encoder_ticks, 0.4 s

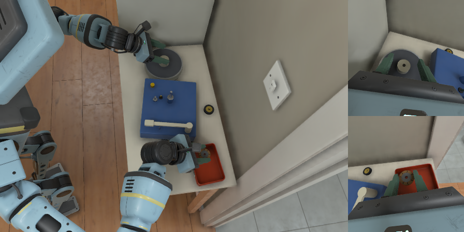R joints 106 69 -78 116 -145 65 71, 615 -394 82, 77 -19 -61, -23 -97 1, 38. L joints 94 18 -60 92 -157 67 45, 695 25 85, 79 -26 -55, -32 -95 -1, 65. Torso joints 328. Base. Camera 301 -576 984, 29 35 -89, 86 -50 9
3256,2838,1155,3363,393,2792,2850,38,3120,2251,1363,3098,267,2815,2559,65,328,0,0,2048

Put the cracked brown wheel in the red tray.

3221,2857,1151,3326,371,2737,2854,0,3120,2251,1363,3098,266,2816,2559,65,328,0,0,2048
